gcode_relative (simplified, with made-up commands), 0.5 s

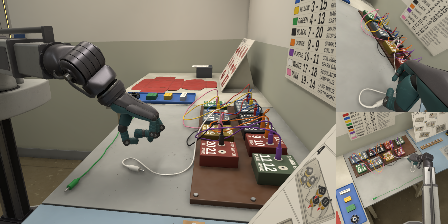R 674 -224 58, 4 -4 -100, 89 46 2, 6, tips 17 30 104, 18 66 105, 6 36 87, -9 31 78, -18 32 70. Base. Camera 848 -754 314, -20 93 -30, 98 20 -2

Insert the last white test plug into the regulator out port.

G91 G1 X-3.3 Y-8.8 Z-5.5 A-10.9 B-10.0 C12.3 S6.2
